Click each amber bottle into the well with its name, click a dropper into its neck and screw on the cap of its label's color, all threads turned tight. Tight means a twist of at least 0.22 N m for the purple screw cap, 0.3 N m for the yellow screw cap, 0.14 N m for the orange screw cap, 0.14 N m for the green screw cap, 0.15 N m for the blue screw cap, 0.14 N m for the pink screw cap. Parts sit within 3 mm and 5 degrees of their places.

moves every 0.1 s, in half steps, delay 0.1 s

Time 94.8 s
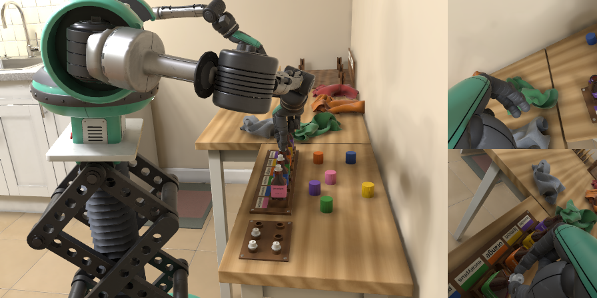C521 R532602523500600500490500600002t515534624i516557626m507544565r490542557l479541552e505537423 L518567599500600499400500490043t515482625i524424626m507424625r490460566l479461560e417521636

hold
R500504498e502494500
R500494498e502488498
R500494498
hold
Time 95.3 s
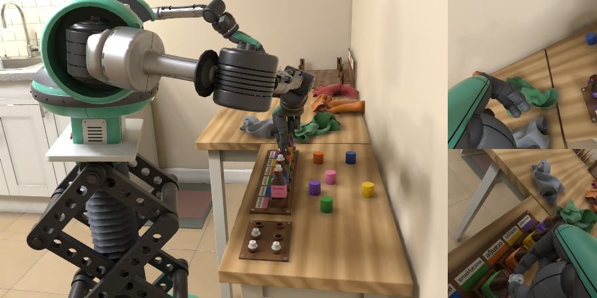C521 R532602523500600500490500600002t515533624i516557626m507544565r490542557l479541552e506536424 L518568600500600499400500490043t515482625i524424626m507424625r490460566l479461560e417521636

hold
R500496500t501506498i501495498
Rt500502499i500498499
Rt500499500i500501500
Rt500499500
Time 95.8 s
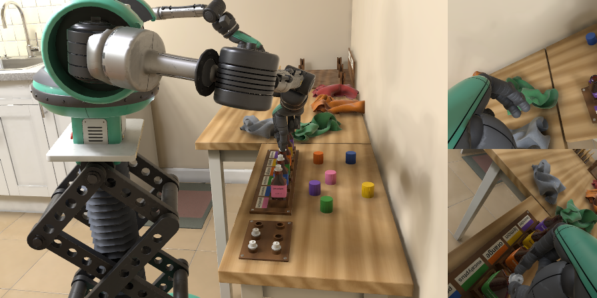C521 R532602523500600500490500600003t515533624i516558626m507544565r490542557l479541552e506536423 L518567600500600499400500490043t515482625i524424626m507424625r490460566l479461560e417521636

Rt500498500i500502500
Rt500497500i500502500
Rt500495500i499507500m500500502r500499501l500499501
Rt500497500i499506500m500501504r500500503l500500503
Rt500499500m500500504r500499504l500499503
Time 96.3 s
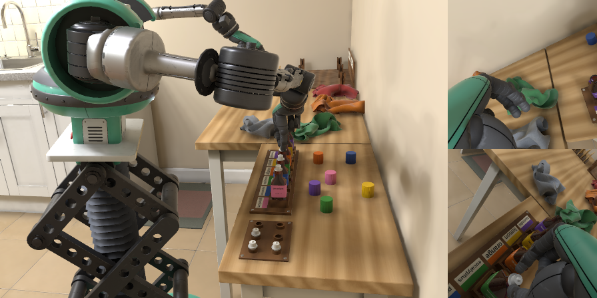C521 R532602523500600500490500600010t515529624i516562626m507544566r490542558l478541553e506536423 L518567600500600499400500490043t515482625i524424626m507424625r490460566l479461560e417521636

Rm500500504
Rr500500502l500500502
Rm500500502r500500502l500500502
Rm499500502r500500502
Rr500500502l500500502
Rm500500502r500500502
Rm500500502r500500502
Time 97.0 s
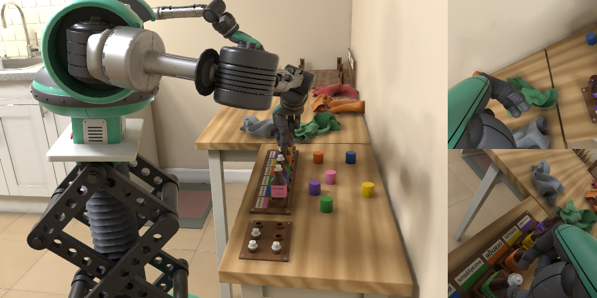C521 R532602523500600500490500600011t515528624i515565626m506544572r490541564l478540558e506536423 L518567600500600499400500490043t515482625i524424626m507424625r490460566l479461560e417521636

R500490500t500499500i500501500l501499501
R500474500m500500502r500499501
R494464484r500499501
R483466456l501499501
R474476427
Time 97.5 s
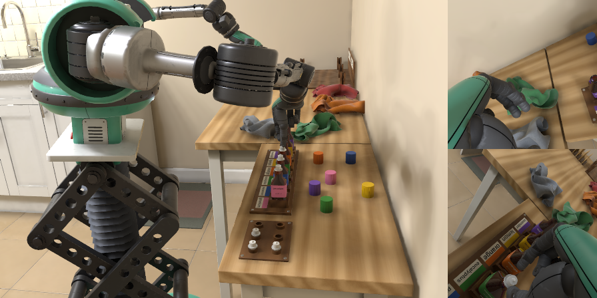C521 R531597521500600500490500600013t515527624i515567626m506544574r490540566l479539559e505534422 L518568600500600499400500490043t515482625i524424626m507424625r490460566l479461560e417521636

R468484403e446486415
R462494389e432488409
R459502381e418492408
R457510379e410498416
R457516379e402496422
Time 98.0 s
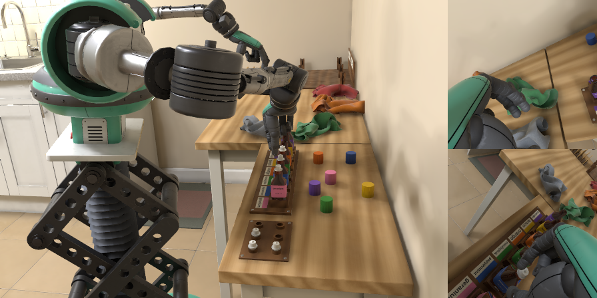C521 R523595496501600500490500600013t515527624i515567626m506544574r490540566l479539560e491532401 L518567600500600499400500490043t515482625i524424626m507424625r490460566l479461560e417521636

R459522381
R460532383
R462540389
R464552397498498500500
R470558415
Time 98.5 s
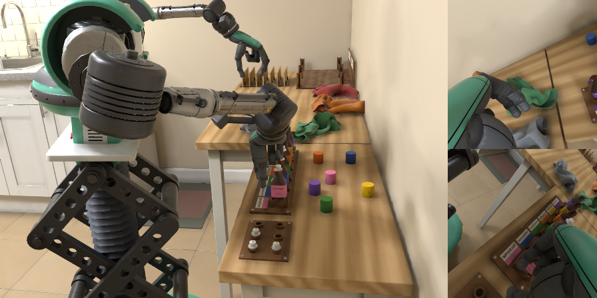C521 R513602467500600501490499600013t515527624i515567626m506544574r490540566l479539560e466531385 L518567600500600499400500490043t515482625i524424626m507424625r490460566l479461560e417521636

R479562438
R487558462
R496548480
R498530492
R498514498
